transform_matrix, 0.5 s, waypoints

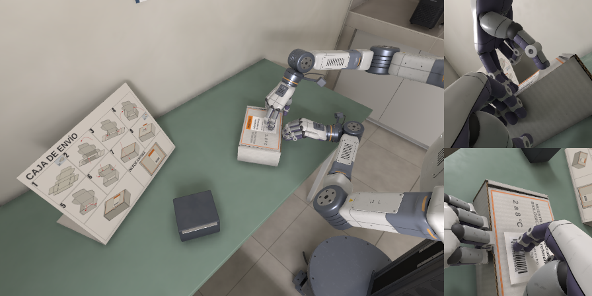R 580 -97 96, 0 -8 -100, 23 97 -8, 73, tips 15 5 124, 23 88 126, 6 98 126, -9 40 66, -22 39 59. L 524 -83 48, 66 27 -70, -65 -27 -71, 19, tips 15 -29 124, 21 -64 125, 4 -63 125, -12 -65 121, -28 -67 109. Base. Camera 353 644 764, 36 -56 -75, -84 -54 0
right matrix: -0.973 0.233 -0.004 0.580 0.232 0.969 -0.082 -0.097 -0.015 -0.080 -0.997 0.096; gripper: 0.073; thumb: 0.015 0.005 0.124; index: 0.023 0.088 0.126; middle: 0.006 0.098 0.126; ring: -0.009 0.040 0.066; little: -0.022 0.039 0.059
left matrix: 0.376 -0.648 0.662 0.524 -0.927 -0.265 0.266 -0.083 0.003 -0.714 -0.700 0.048; gripper: 0.019; thumb: 0.015 -0.029 0.124; index: 0.021 -0.064 0.125; middle: 0.004 -0.063 0.125; ring: -0.012 -0.065 0.121; little: -0.028 -0.067 0.109
base: 0.000 0.000 0.000

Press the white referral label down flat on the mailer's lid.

right matrix: -0.974 0.226 -0.026 0.557 0.228 0.968 -0.104 -0.109 0.001 -0.107 -0.994 0.088; gripper: 0.066; index: 0.024 0.088 0.125; middle: 0.007 0.083 0.126; ring: -0.009 0.040 0.065
left matrix: 0.374 -0.651 0.660 0.528 -0.928 -0.264 0.265 -0.082 0.002 -0.711 -0.703 0.046; gripper: 0.020; thumb: 0.014 -0.029 0.124; middle: 0.004 -0.066 0.127; ring: -0.012 -0.065 0.122
